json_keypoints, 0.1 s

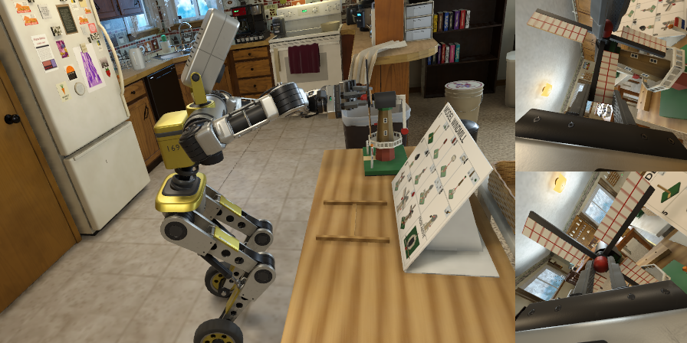R 599 -20 248, 98 -21 3, -15 -76 -63, 25. L 648 87 223, 60 -79 8, 1 -10 -100, 39. Base. Camera 291 -1251 624, -7 90 -43, 99 0 -16
{"right": {"points": [481.8, 5.1, 245.1, 602.3, -3.0, 262.3, 595.8, -37.1, 233.9]}, "left": {"points": [576.0, 182.3, 213.3, 648.7, 84.3, 193.8, 648.1, 89.9, 252.3]}, "base": [0.0, 0.0, 0.000]}

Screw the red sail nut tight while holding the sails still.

{"right": {"points": [482.7, 4.1, 245.1, 604.1, -0.2, 265.5, 596.0, -41.9, 230.7]}, "left": {"points": [576.0, 183.0, 212.9, 648.8, 85.6, 199.0, 648.3, 90.2, 246.6]}, "base": [0.0, -0.1, 0.000]}
